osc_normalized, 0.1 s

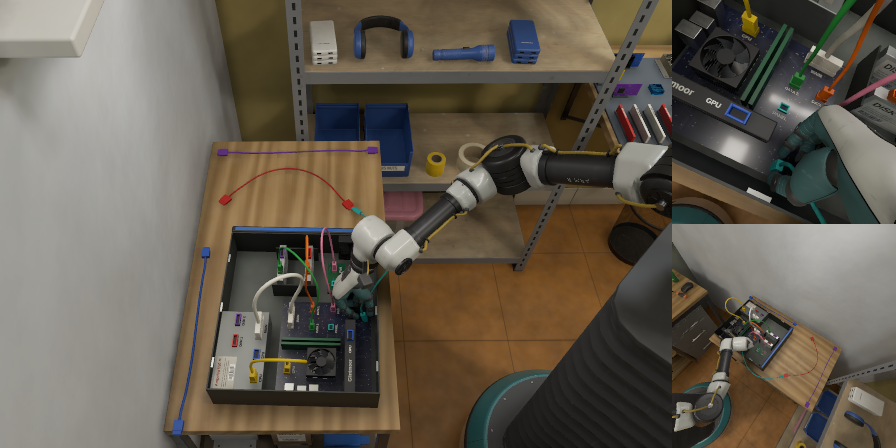R 340 -545 45, -9 49 -87, 63 -64 -43, 9, tips 15 30 125, 15 64 125, 7 44 74, -10 41 66, -21 39 60. Base. Camera 808 -155 1215, -42 -42 -81, -71 70 0

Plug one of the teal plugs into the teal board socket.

[-0.002, -0.001, -0.003, 0.000, 0.000, 0.000, 0.81, 0.000, 0.000, 0.000, 0.000, 0.000, 0.000, 0.000, 0.000, 0.000, 0.000, 0.000, 0.000, 0.000, 0.000, 0.000, 0.000, 0.000, 0.000]
